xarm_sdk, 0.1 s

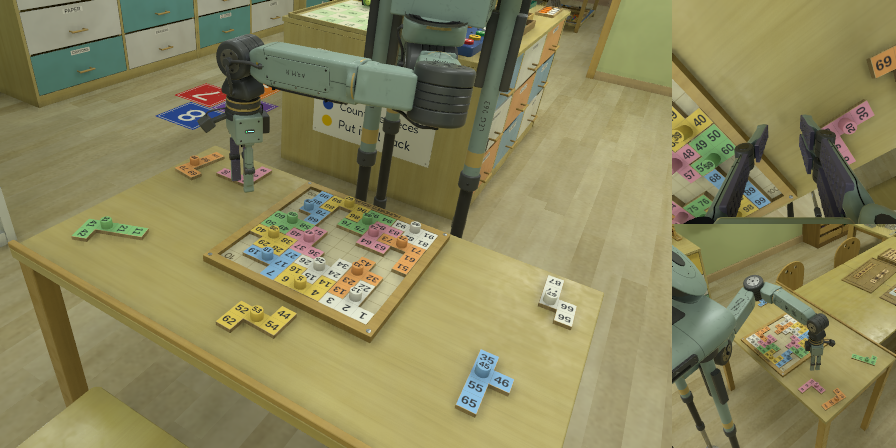R 545 -279 58, 0 0 -100, -74 -68 0, 40. Base. Camera 1390 178 603, -79 -24 -56, -34 94 8
arm.set_servo_cartesian([544.9, -278.8, 57.8, -179.9, 0.2, -47.4])
arm.set_gripper_position(282)
base.move(0.0, 0.0, 0.0)

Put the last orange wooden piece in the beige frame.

arm.set_servo_cartesian([523.8, -325.8, 57.8, -179.9, 0.2, -56.4])
base.move(0.0, 0.1, 0.0)
